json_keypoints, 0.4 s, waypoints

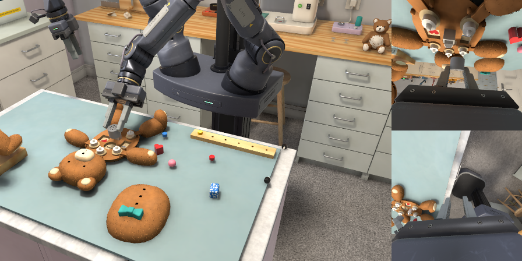R 380 -358 185, -12 23 -97, -87 -50 0, 28. L 569 -27 104, 76 15 -63, -20 98 0, 32. Base. Camera 1127 583 625, -71 -43 -56, -52 85 0
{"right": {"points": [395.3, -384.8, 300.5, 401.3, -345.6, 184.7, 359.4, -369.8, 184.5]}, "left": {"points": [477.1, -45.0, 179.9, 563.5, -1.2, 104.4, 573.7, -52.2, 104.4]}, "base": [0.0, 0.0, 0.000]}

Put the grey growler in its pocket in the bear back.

{"right": {"points": [395.5, -384.4, 300.6, 401.5, -345.3, 184.7, 359.6, -369.4, 184.5]}, "left": {"points": [471.5, -64.6, 139.5, 568.4, -41.7, 71.9, 571.0, -61.5, 71.9]}, "base": [0.0, -0.1, 0.000]}
